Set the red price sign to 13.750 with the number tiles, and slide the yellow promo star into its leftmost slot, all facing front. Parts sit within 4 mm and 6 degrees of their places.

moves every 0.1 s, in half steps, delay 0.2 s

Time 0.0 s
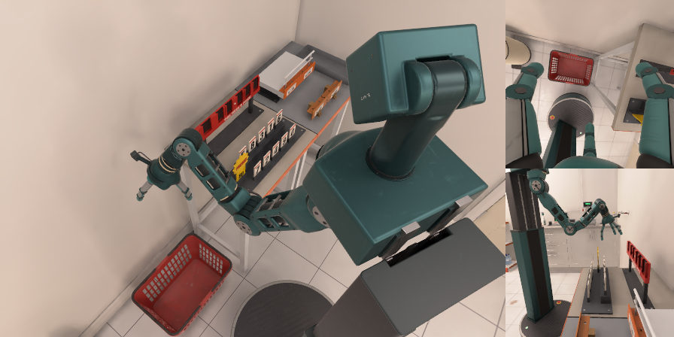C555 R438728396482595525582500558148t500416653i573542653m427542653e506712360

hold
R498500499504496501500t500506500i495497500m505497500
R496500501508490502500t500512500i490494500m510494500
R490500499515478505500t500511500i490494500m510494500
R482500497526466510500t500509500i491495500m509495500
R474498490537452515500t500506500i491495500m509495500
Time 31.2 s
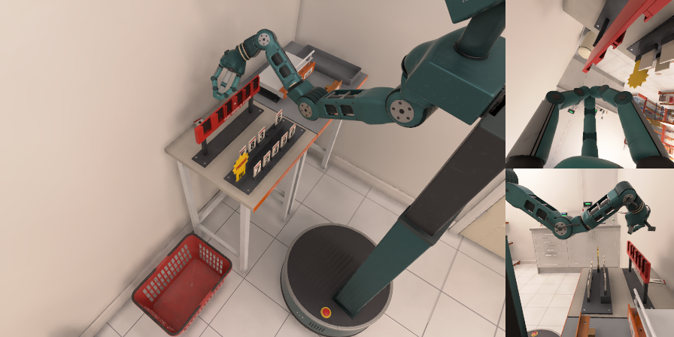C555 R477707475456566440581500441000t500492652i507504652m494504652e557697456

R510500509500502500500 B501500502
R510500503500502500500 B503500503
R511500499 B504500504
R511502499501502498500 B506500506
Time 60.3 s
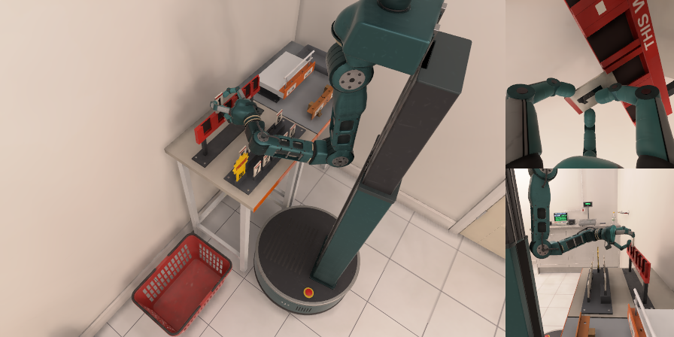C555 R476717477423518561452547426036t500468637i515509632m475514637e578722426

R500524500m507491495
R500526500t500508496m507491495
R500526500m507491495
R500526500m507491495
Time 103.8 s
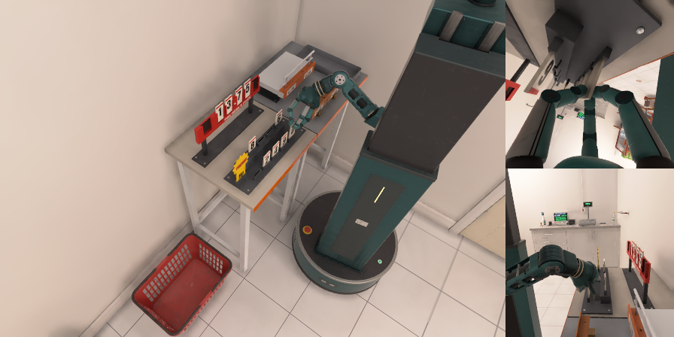C555 R550750483456568442580500439003t500487652i507504651m493504652e639733467

R468416530
R457418541499500502500t500517491m518489487
R450424548499502502500i484490489m518489487
R447428551i484489489m518488487
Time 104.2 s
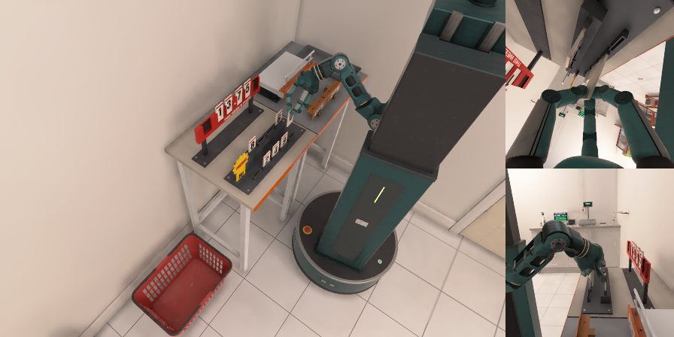C555 R545733488455568442580500439001t500488652i506504651m494503652e630731474

R446432555502502501500t500518490i484489489m517488487
R444436556i484489489m517488487
R441440558501502502500i484489488m517488487
R439444559501504502500i484489488m517488487
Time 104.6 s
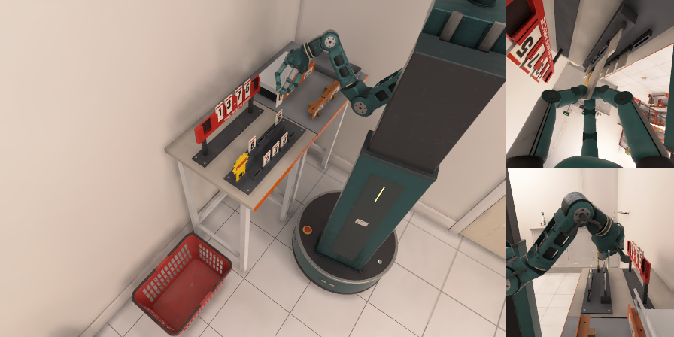C555 R534718499454568443579501438001t500487652i506504651m494503652e614723487

R439450559i484489488m517488487
R442458556501502502500i484489488m517487487
R447470551i484489488m517487487
R458486542i484488488m516487487
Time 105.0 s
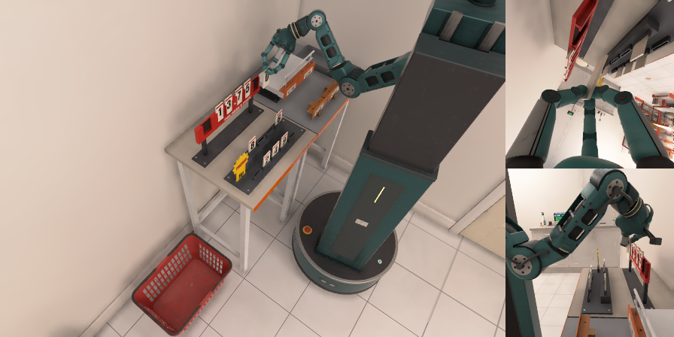C555 R520707512453568444578502437001t500487652i506504651m494503652e601711499

R468500532502502501500i485488488m516487487
R482512518i485488488m516487487
R494516507i485488488m516487487
R500510500i485488489m516487487
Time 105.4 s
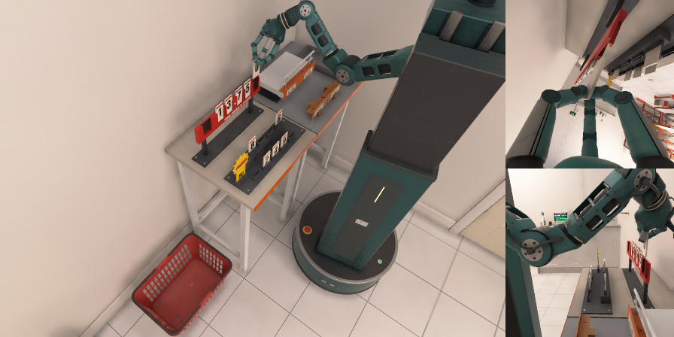C555 R512705521452568444578503437001t500487652i506504651m494503652e595701505

Ri485488489m516486487
Ri485488489m516486487
R500500500i485488489m515486488
Ri485487489m515486488
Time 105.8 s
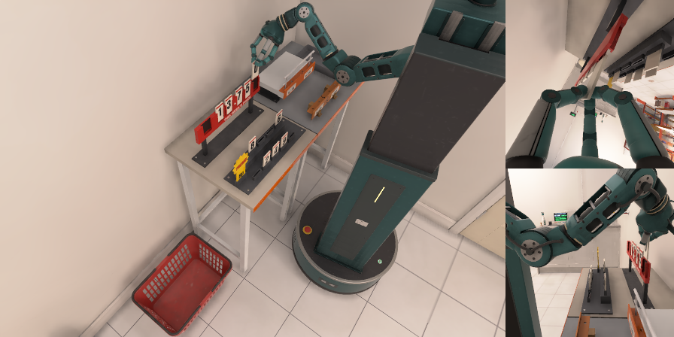C555 R512706521452568445577503437001t500487652i506504651m494503652e595702505

R501504498502500499500i485487488m515486487
R499506498503498497500i485487488m515486487
R499510498i485487488m515485487
R500514500i486487489m515485488
R500520500i486487489m515485488
R500526500i486487489m515485488
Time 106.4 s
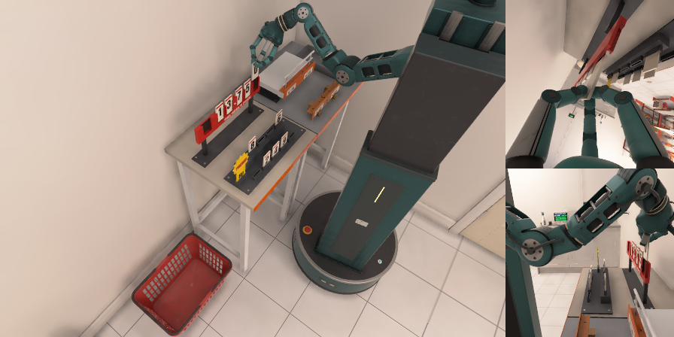C555 R511708521454570445578503438001t500487652i506504651m494503652e595702504

R500536500t500519489i486487488m515485487
R500542500i486487488m514485487
R502540499i486487489m514485488
R502536501t500518490i486487489m514485488
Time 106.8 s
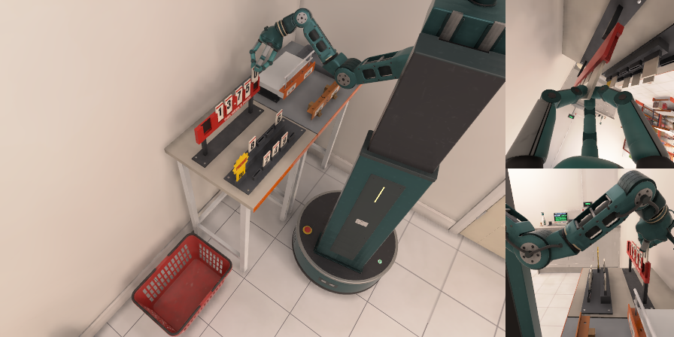C555 R511714521454570445578503438001t500488652i506504651m494503652e596704503

R500526500i486487489m514485488
R500518500i487487489m514485488
Ri487487489m514485488
R500502500i487487489m514485488
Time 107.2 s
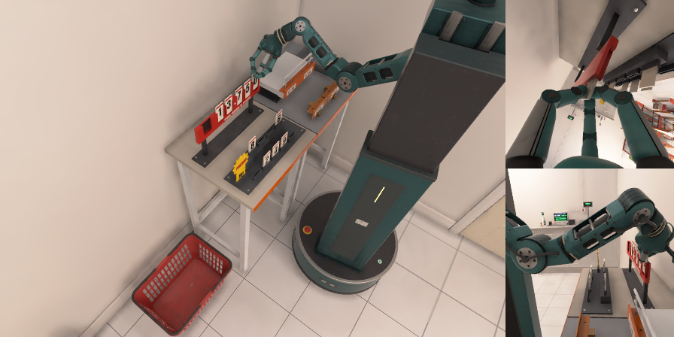C555 R511721521454570445578503437001t500488652i506504651m494503652e598707502

Ri487487489m514485488
Rt500519489i487487489m513485488
Rt500514492i490490492m511490491
R500498500t500505498i497496498m504496498
Rt500499500i501500500m499500500
Rt500499500
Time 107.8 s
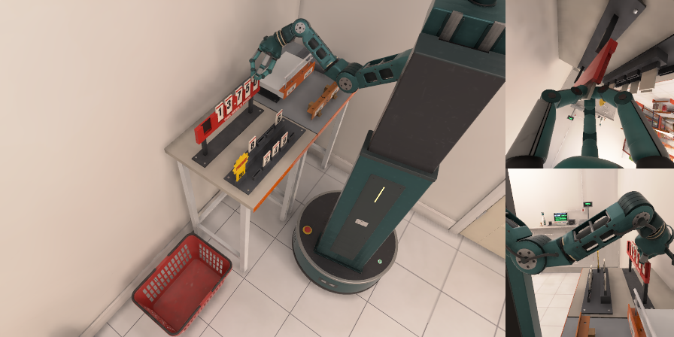C555 R511722521454570445578503437001t500487652i506504651m494504652e599707501

R500496500t500499500i501501500m499501500
R500482500t500499499i502501499m498501499
R501466496t500495499i506504500m494504500
R499452483t500492499i510506501m489506500
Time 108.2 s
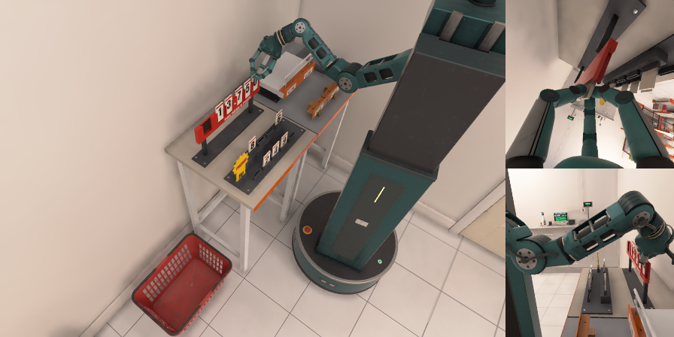C555 R511722521454570445578503437005t500485653i508504651m492504652e598707501

R496446465t500494500m491505501
R491448437t500499500i505503501
R488458413
R486470400498498499500
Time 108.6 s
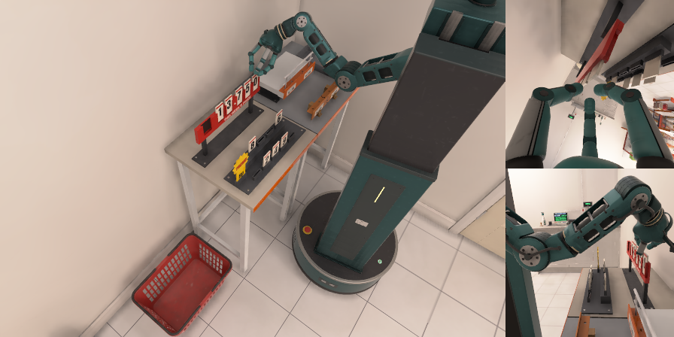C555 R511713517453570445578503437023t500478652i516509652m484509652e596705501

R487480396
R487488396496498501500
R487494396
R487500394496498501500
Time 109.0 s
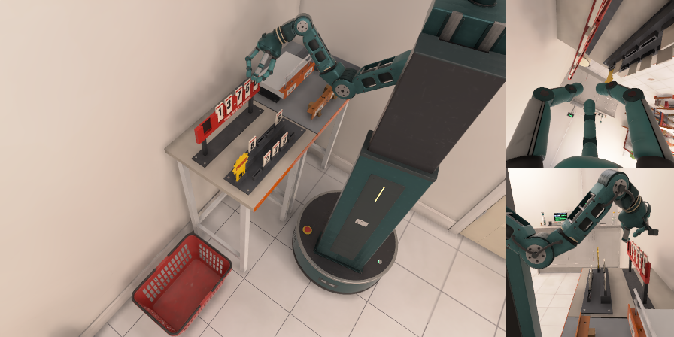C555 R508706497454569445578503438024t500479652i517510652m482510652e593708492

R486504394
R485508395496498501500
R487512396
R487518396498498501500
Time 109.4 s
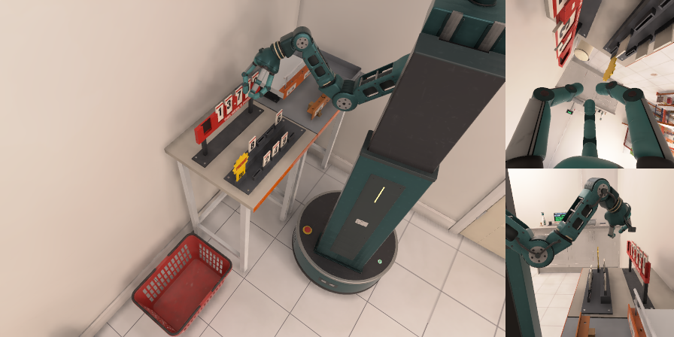C555 R505705474454568443579501438024t500479652i517510652m482510652e591711480

R486524398498498501500
R487532402496500501500
R488540405496500501500
R488554413
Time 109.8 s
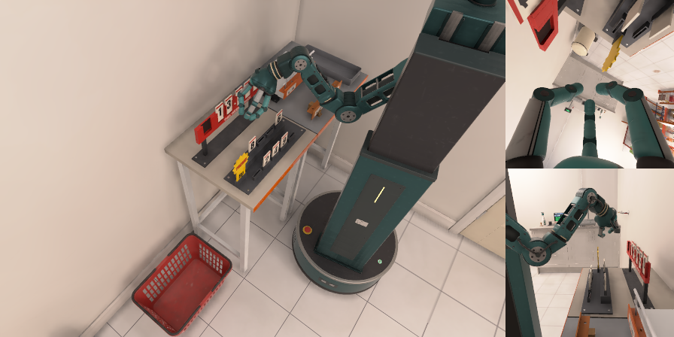C555 R502709451454566441580501439024t500479652i517510652m482510652e592714468

R490568426
R495576453
R498576479499500502500
R500568494
